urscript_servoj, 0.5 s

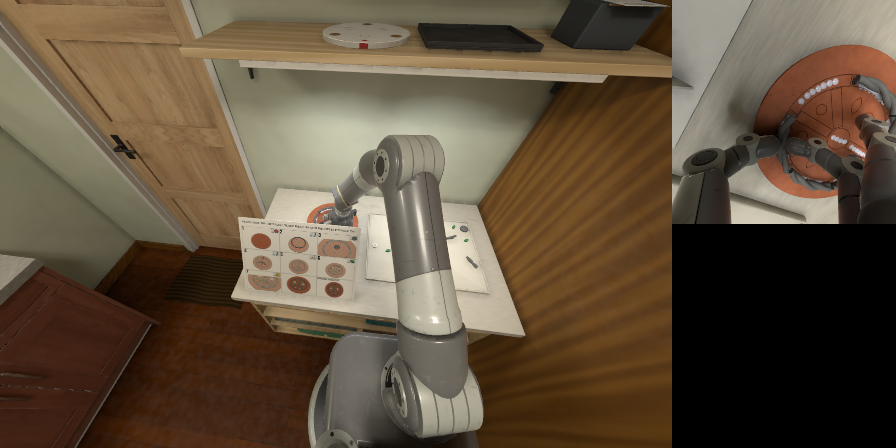R joints -12 48 10 98 -20 30 -10, 631 210 883, 13 8 -99, 85 51 15, 7, tips 0 -17 159, 30 100 174, 0 13 161, -30 101 173. Torso joints 839. Base. Camera 16 164 1703, 63 6 -77, 10 -100 0
servoj([-0.2080, 0.8329, 0.1710, 1.7153, -0.3468, 0.5301, -0.1785])
rq_move(244)
set_thumb([0.000, -0.017, 0.159])
set_index([0.030, 0.100, 0.174])
set_middle([0.000, 0.013, 0.161])
set_ring([-0.030, 0.101, 0.173])
set_torso([0.839])
set_base([0.000, 0.000, 0.0000])

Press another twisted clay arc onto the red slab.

servoj([-0.2073, 0.8275, 0.1720, 1.7173, -0.3467, 0.5332, -0.1799])
rq_move(233)
set_thumb([0.000, -0.021, 0.158])
set_middle([0.000, 0.017, 0.161])
